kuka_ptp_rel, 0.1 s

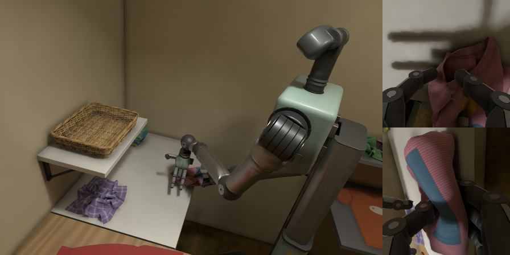R joints -27 -8 -12 92 2 -9 165, 441 -65 825, 82 19 -54, -52 -15 -84, 7, tips 0 -14 145, 23 7 147, 0 11 147, -23 7 147. L joints 15 -6 -35 75 29 -87 124, 518 14 861, 11 3 -99, 46 -89 2, 20, tips 0 20 145, 23 -102 129, 0 -18 147, -23 -101 131. Torso joints 925. Base. Camera 18 928 1833, 38 -75 -53, -84 -52 13

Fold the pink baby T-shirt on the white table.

R: GRIP(0.0)
L: PTP_REL {A1 0.01, A2 -0.07, A3 0.05, A4 -0.16, A5 -0.03, A6 0.14, A7 -0.01}
L: GRIP(19.6)
